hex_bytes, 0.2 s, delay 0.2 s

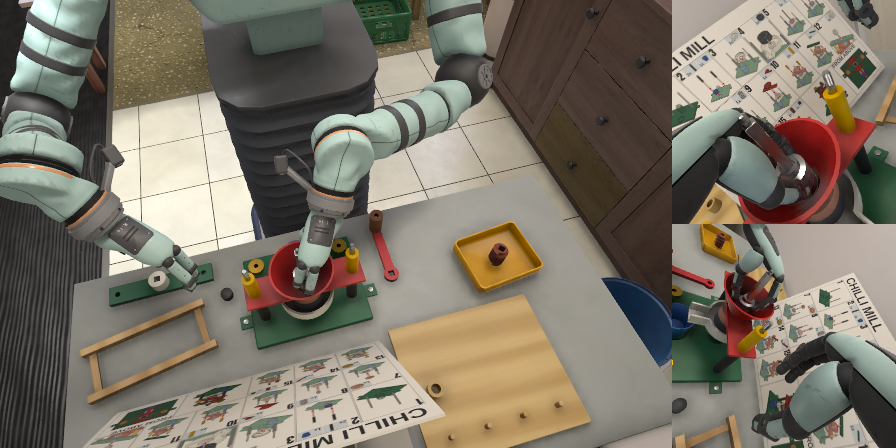R -240 527 255, 0 100 0, 88 0 -47, 45, tips 12 11 105, 18 69 106, 4 69 105. L -67 589 278, -26 96 -5, 6 7 100, 25, tips 13 -20 105, 18 -58 105, 3 -57 105. Base. Camera 734, -2 85 53, 100 3 0

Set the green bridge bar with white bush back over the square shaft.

7EF6EB95080B7F29C46E580080080080080080080080080081C7FF79B8008008009178008008008008008008007F37FE800800800
